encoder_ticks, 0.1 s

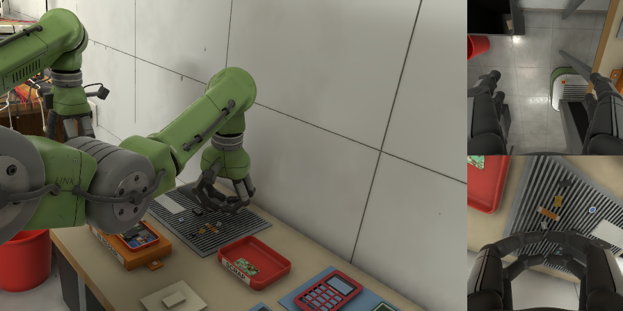R joints -19 22 31 54 138 125 37, 600 -12 778, 10 6 -99, -48 88 0, 3, tips 19 -10 131, 18 9 131, -18 9 130, -18 -9 131. L joints 17 -37 91 57 58 -145 131, 421 300 826, 0 0 -100, 0 -100 0, 126, tips 18 74 147, 18 -74 147, -18 -74 147, -18 74 147. Torso joints 616. Base. Camera 103 -520 1205, 65 65 -40, 73 -67 10
1832,2297,2401,2664,3613,3467,2469,3,19,-10,131,18,9,131,-18,9,130,-18,-9,131,2237,1627,3088,2700,2708,394,3543,126,18,74,147,18,-74,147,-18,-74,147,-18,74,147,616,0,0,2048

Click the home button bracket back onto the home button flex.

1833,2302,2366,2663,3647,3413,2493,3,19,-10,131,18,9,130,-18,9,130,-18,-9,131,2237,1629,3087,2699,2708,395,3543,126,18,74,147,18,-74,147,-18,-74,147,-18,74,147,616,0,0,2048
